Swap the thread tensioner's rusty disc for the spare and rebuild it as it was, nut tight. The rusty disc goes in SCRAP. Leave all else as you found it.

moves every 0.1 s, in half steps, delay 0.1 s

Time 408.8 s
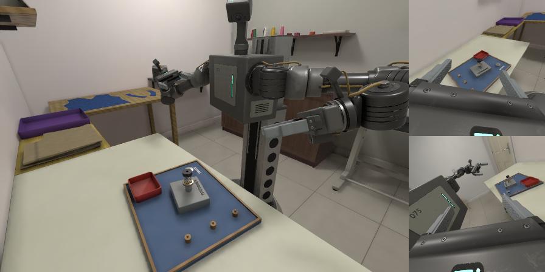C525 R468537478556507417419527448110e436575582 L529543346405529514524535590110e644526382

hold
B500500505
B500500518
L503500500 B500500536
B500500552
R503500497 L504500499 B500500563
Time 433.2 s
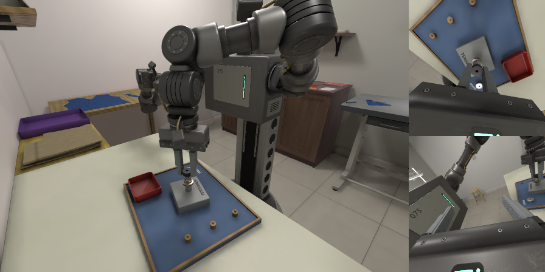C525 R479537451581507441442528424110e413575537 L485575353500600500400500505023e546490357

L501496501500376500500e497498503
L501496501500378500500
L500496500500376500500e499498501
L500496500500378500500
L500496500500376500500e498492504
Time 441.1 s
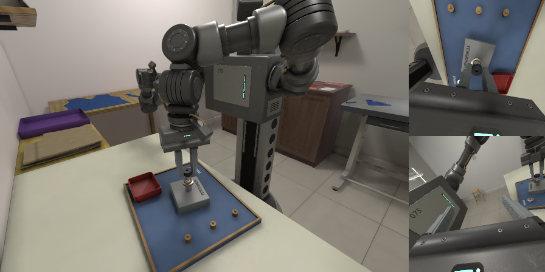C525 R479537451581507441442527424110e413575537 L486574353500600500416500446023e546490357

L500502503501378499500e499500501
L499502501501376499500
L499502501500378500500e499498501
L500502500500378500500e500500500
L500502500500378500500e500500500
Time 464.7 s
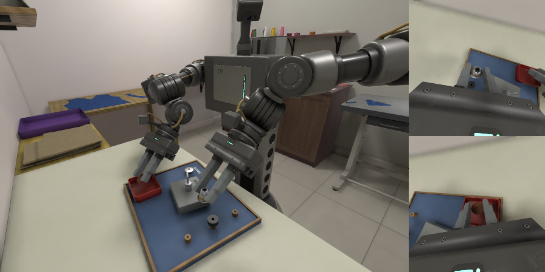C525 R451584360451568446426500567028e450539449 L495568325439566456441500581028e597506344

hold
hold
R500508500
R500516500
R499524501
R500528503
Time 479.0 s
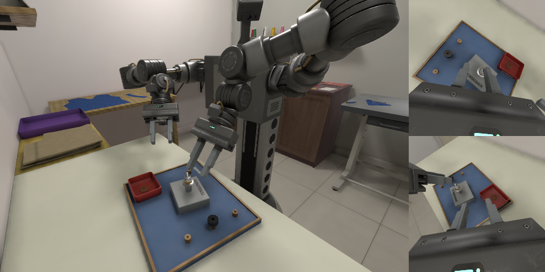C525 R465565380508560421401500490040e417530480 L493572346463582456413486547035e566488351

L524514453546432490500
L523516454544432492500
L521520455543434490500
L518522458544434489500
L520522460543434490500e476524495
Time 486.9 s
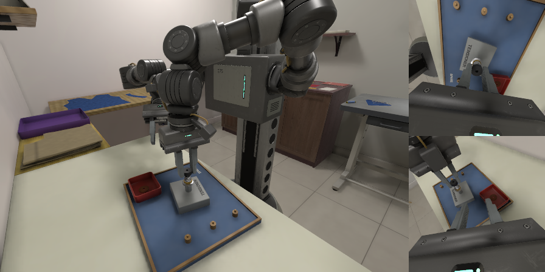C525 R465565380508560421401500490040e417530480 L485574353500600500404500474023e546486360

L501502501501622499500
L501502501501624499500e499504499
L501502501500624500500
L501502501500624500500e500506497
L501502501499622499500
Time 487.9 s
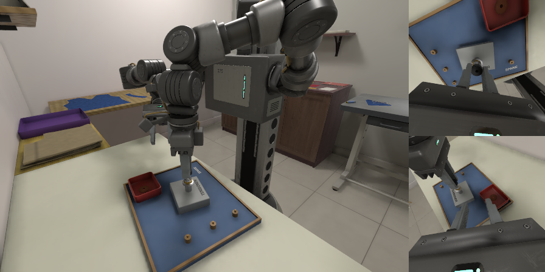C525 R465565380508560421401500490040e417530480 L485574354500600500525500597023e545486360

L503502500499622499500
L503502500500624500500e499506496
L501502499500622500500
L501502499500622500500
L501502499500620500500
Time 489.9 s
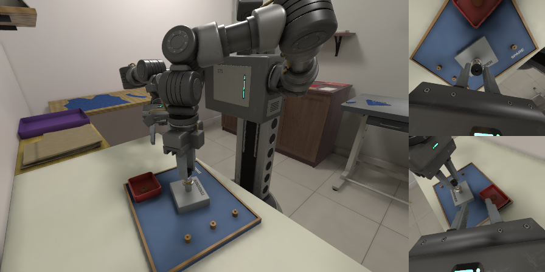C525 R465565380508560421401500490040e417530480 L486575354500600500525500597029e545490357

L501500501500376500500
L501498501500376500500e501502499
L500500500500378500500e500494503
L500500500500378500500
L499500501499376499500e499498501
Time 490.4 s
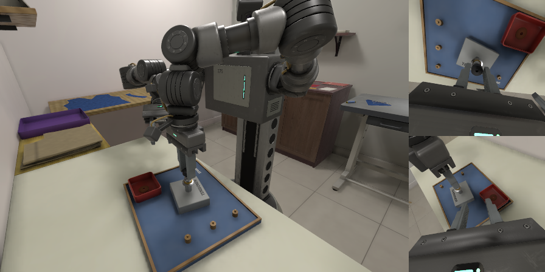C525 R465565380508560421401500490040e417530480 L486575354500600500429500570029e546490357

L500500500500376500500
L500500500500378500500e500496503
L500500500500378500500e500498503
L500498500499376499500e497492506
L500498500500378500500e499498501
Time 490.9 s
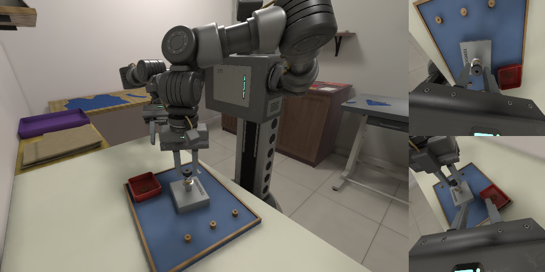C525 R465565380508560421401500490040e417530480 L486575354500600500404500473029e546490357

L500498500500376500500
L500500500500378500500e500500500
L500500500500376500500
L500500500500376500500e500494503
L500500500500378500500
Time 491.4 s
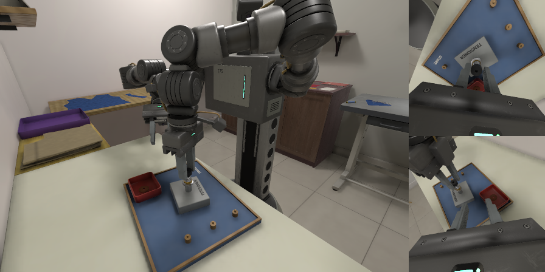C525 R465565380508560421401500490040e417530480 L485575354500600500475500403029e546491357

L500498500500378500500e498492504
L501500501500380500500
L501500501500392500500e501502499
L500500500500412500488
L500498500500444500500
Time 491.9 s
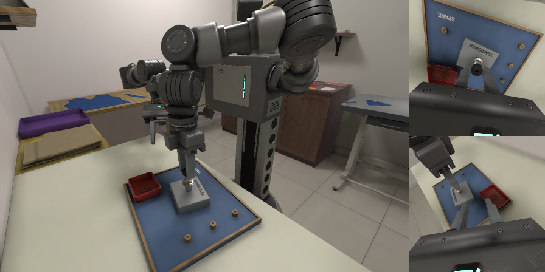C525 R465565380508560421401500490040e417530480 L486575354500600500566500425029e546491357

L500500500500474500500
L500500500500492500500
hold
hold
L500500500500500500490
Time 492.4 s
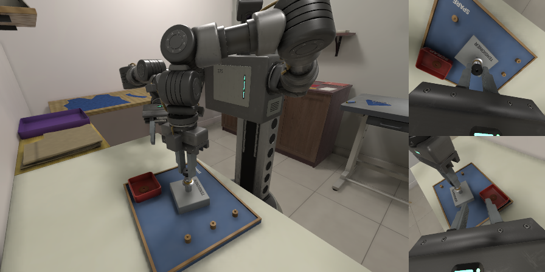C525 R465565380508560421401500490040e417530480 L485575353500600500579500439023e546492356

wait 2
L500500500500540500500
L500500500500582500500
L500500500500610500500e500478511
L500500500500618500500
L500500500500622500500
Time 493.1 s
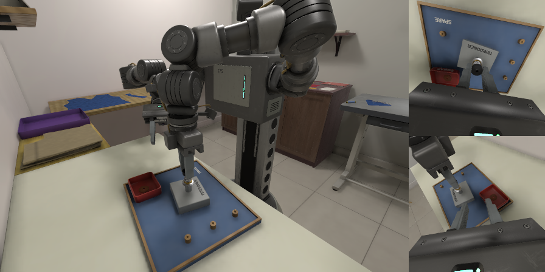C525 R465565380508560421401500490040e417530480 L485575354500600500515500401023e545489358

L500500500500624500500
L500500500500622500500
L500500500500622500500
L500500500500624500500e500500500
L500500500500622500500
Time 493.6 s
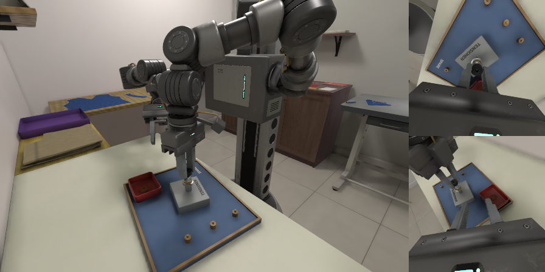C525 R465565380508560421401500490040e417530480 L485575354500600500429500429023e545486360

L500500500500622500500e502506496
L500500500500624500500
L500500500500624500500e500506497
L500500500500622500500
L500500500500624500500e500504497
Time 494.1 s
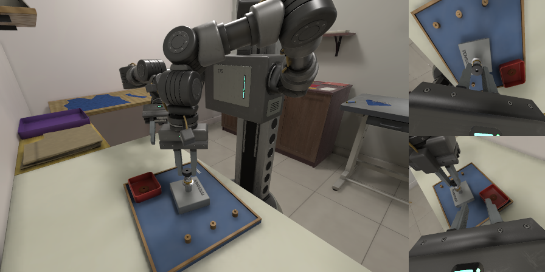C525 R465565380508560421401500490040e417530480 L485575354500600500403500525023e545486360

L500500500500624500500
L500500500500624500500e500504497
L500500500500622500500
L500500500500622500500e500506497
L500500500500622500500
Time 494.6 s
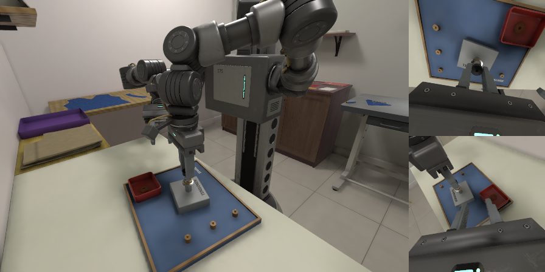C525 R465565380508560421401500490040e417530480 L486575354500600500473500596023e545486360

L500500500500624500500e500500500
L500500500500624500500
L500500500500624500500e499502499
L500500500500622500500
L500500500500622500500e500506497
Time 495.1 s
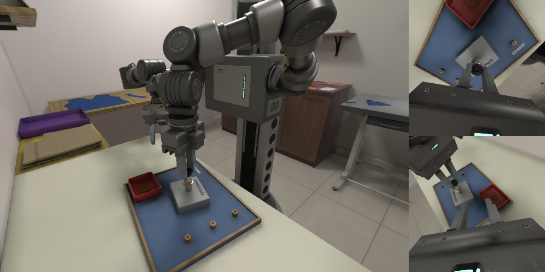C525 R465565380508560421401500490040e417530480 L486575353500600500570500572023e545486360

L500500500500624500500
L500500500500624500500
L500500500500618500500
L500500500500594500500
L499500501500566500510e495476518
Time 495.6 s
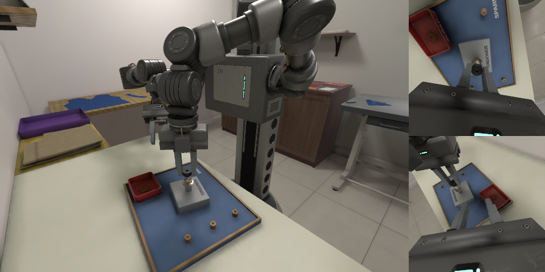C525 R465565380508560421401500490040e417530480 L485575353500600500598500482023e545483362

L500500500500536500506e492470524
L500500500500514500500e494474522
L500500500500478500500
L500500500500444500500e506518483
L500500500500412500500e511536468
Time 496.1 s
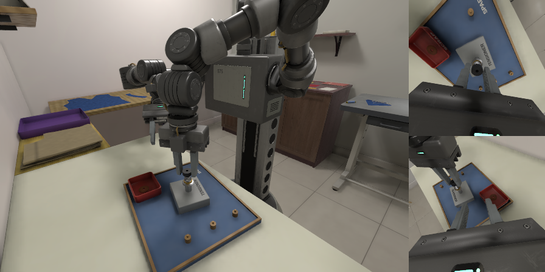C525 R465565380508560421401500490040e417530480 L485575354500600500598500482029e544480364

L501500499500392500500
L500500500500380500500
L500500500500378500500
L500498503500376500500
L500500500500376500500
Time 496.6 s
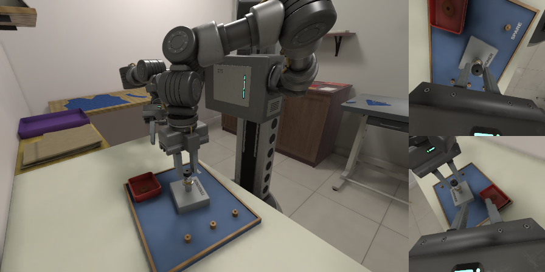C525 R465565380508560421401500490040e417530480 L485575354500600500569500572029e545488358

L500500500500378500500
L500500500500376500500e500512494
L500500500500378500500e499498501
L501500501499376499500
L501500501499378499500e499504499
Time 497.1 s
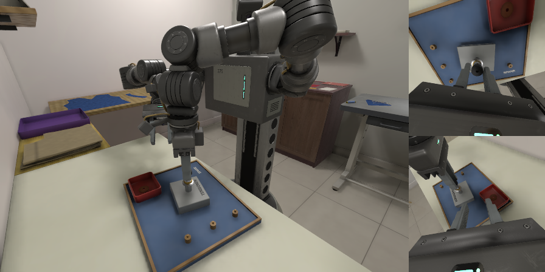C525 R465565380508560421401500490040e417530480 L485575353500600500473500596029e546491357

L500500500500378500500e500496503
L500500500500378500500
L501498501500376500500e500494503
L500500500500378500500
L500500500500378500500e500496503
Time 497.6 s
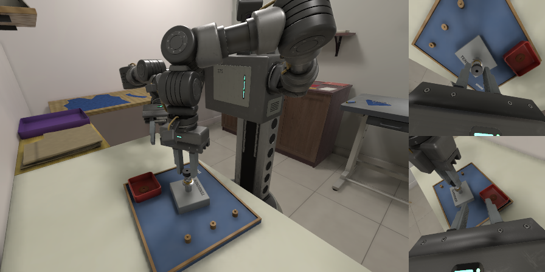C525 R465565380508560421401500490040e417530480 L486575353500600500403500525029e546490357

L500500500500376500500e500500500
L500498500500378500500e500498500
L499498501500376500500e500498500
L501500501500376500500e499500501
L501500501500376500500e500496503
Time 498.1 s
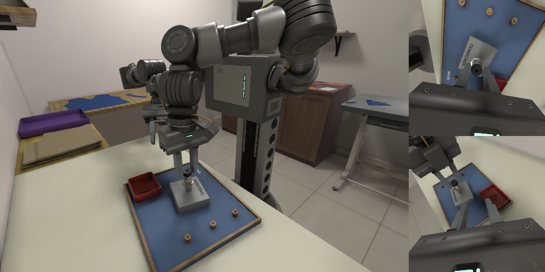C525 R465565380508560421401500490040e417530480 L485575354500600500430500429029e546490357

L500500500500376500500
L500498500500378500500e499498501
L500500500500378500500
L500500500500378500500e499496501
L500500500500378500500e499498501
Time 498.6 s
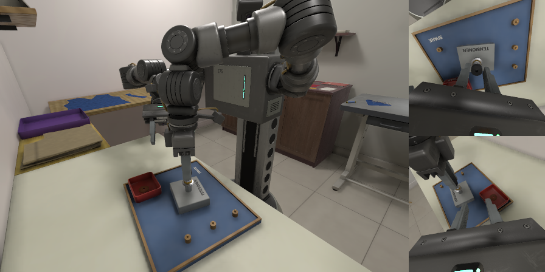C525 R465565380508560421401500490040e417530480 L485575354500600500526500403029e546491357

L500500500500392500500
L501500501500412500487
L500500500500444500500
L500500500500472500500
hold
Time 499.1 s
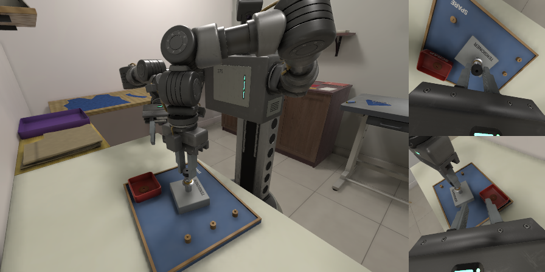C525 R465565380508560421401500490040e417530480 L485575354500600500579500439024e546492356

hold
hold
hold
L500498500500500500490
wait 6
L500498500500540500500
L500498500500582500500e498480510
L500498500500610500500
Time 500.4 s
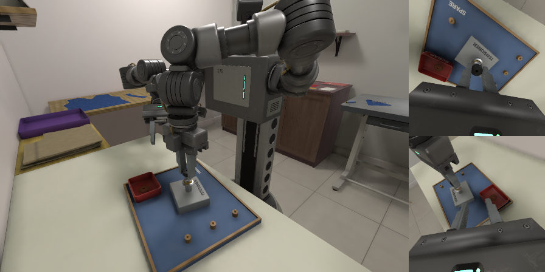C525 R465565380508560421401500490040e417530480 L485575354500600500561500421023e546491357

L500498500500618500500
L500498500500622500500e498476516
L500498500500622500500
L500498500500624500500e500488508
L500498500500622500500
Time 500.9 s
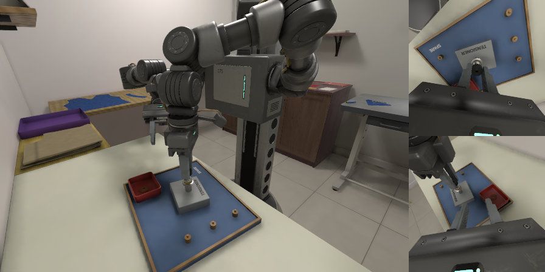C525 R465565380508560421401500490040e417530480 L485575354500600500464500407023e545486360

L500498500500622500500e499502499
L500498500500622500500
L500498500500624500500e500504497
L500498500500624500500
L500498500500624500500e499502499
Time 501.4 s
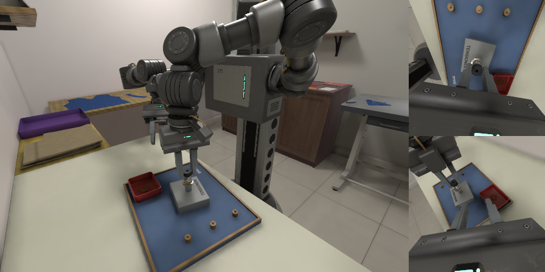C525 R465565380508560421401500490040e417530480 L485575354500600500401500484023e545486360

L500498500500622500500
L500498500500622500500e499504499
L500498500500622500500
L500498500500622500500e499504499
L500498500500622500500
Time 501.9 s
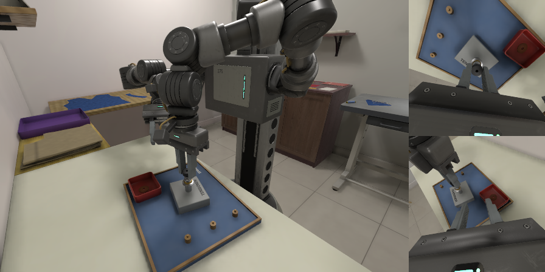C525 R465565380508560421401500490040e417530480 L485575354500600500437500578023e545486360

L500498500500622500500e499502499
L500498500500624500500
L500498500500624500500e500504497
L500498500500622500500
L500498500500622500500e500504497
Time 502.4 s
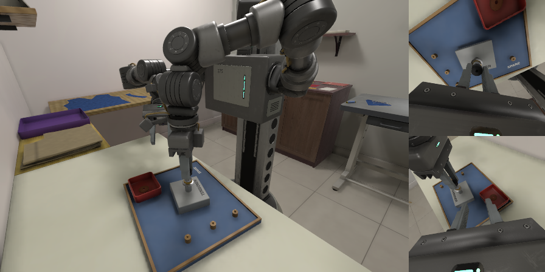C525 R465565380508560421401500490040e417530480 L485575354500600500535500594023e545486359

L500498500500622500500
L500498500500624500500e500500500
L500498500500624500500
L500498500500624500500
L500498500500618500500
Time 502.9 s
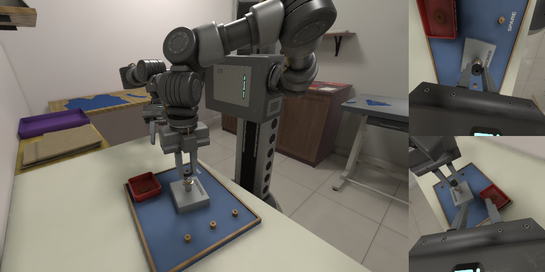C525 R465565380508560421401500490040e417530480 L485575354500600500599500517023e545485360

L500498500500594500500
L499498501500564500510e494476520
L500498500500538500506e494470525
L500498500500514500500e494474522
L500498500500480500500
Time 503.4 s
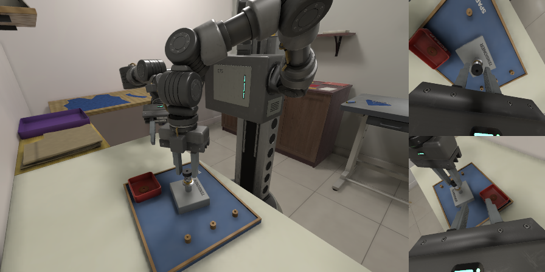C525 R465565380508560421401500490040e417530480 L485575353500600500594500466029e544479365

L501498501500444500500e505518485
L500500500500412500500e509538469
L501502499500390500500
L500500500500380500500
L501500501500376500500
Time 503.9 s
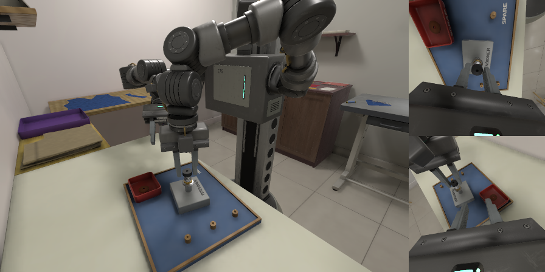C525 R465565380508560421401500490040e417530480 L485575353500600500593500537029e545486360

L500498503500376500500
L500500500500378500500
L500500500500378500500e500516492
L500502500500378500500e500506497
L500500500500378500500e500500500
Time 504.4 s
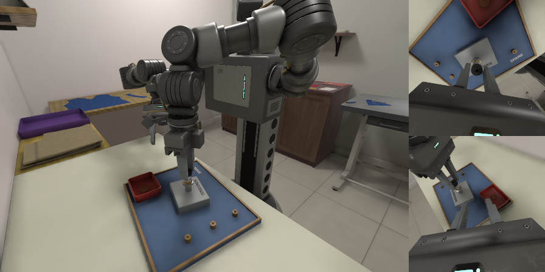C525 R465565380508560421401500490040e417530480 L485575354500600500514500599029e546490357

L499498501500376500500
L500498500500376500500e499502499
L500500500500376500500e500494503
L501500501500376500500
L500500503500376500500e499498501
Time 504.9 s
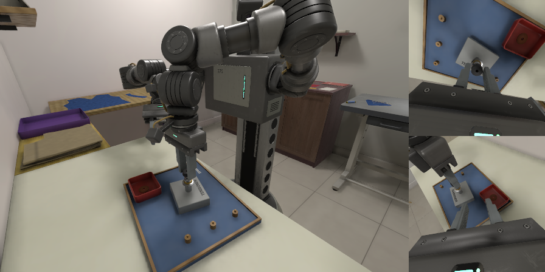C525 R465565380508560421401500490040e417530480 L485575354500600500422500562029e546490357

L500500500500378500500
L501500499499376499500e497498503
L500500500500378500500e499500501
L500500500500378500500e498494504
L500498500500378500500e500498500
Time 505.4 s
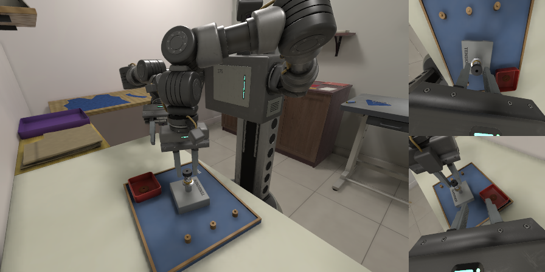C525 R465565380508560421401500490040e417530480 L485575354500600500407500463029e546490357

L500498500500378500500e499502499
L500500500500378500500e500500500
L501500501500378500500
L501500501500378500500e499498501
L500500500500376500500
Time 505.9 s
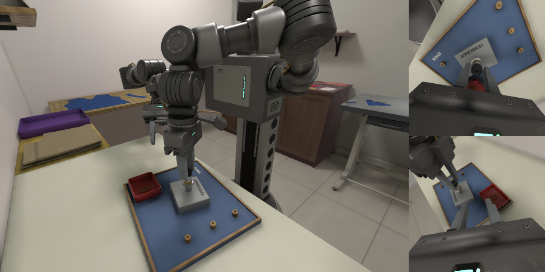C525 R465565380508560421401500490040e417530480 L485575354500600500495500400029e546491357

L500500500500376500500e498492504
L500500500500380500500
L500498500500392500500e501502499
L499500501500412500487
L500500500500446500500
